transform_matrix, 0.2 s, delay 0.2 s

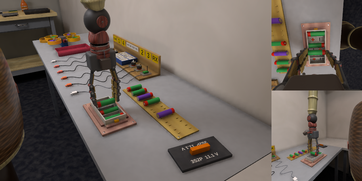R 462 -90 71, -1 -1 -100, -98 22 0, 69. Camera 96 -689 463, 58 67 -47, 75 -66 -3
matrix: -0.217 -0.976 -0.006 0.462 -0.976 0.217 -0.005 -0.090 0.006 0.004 -1.000 0.071; gripper: 0.069

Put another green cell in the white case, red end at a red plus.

matrix: -0.217 -0.976 0.000 0.461 -0.976 0.217 -0.004 -0.089 0.004 -0.001 -1.000 0.055; gripper: 0.083
